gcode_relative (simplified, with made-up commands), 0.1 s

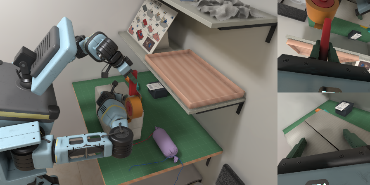R 517 154 1054, 53 72 -45, 81 -58 2, 110. L 529 -50 1282, 61 -3 -79, -1 100 -5, 22. Base. Camera 149 -892 1861, 36 73 -58, 92 -39 7

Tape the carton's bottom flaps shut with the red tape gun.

T2 G91 G1 X0.7 Y2.0 Z6.4 A0.0 B0.0 C0.0 S0.0
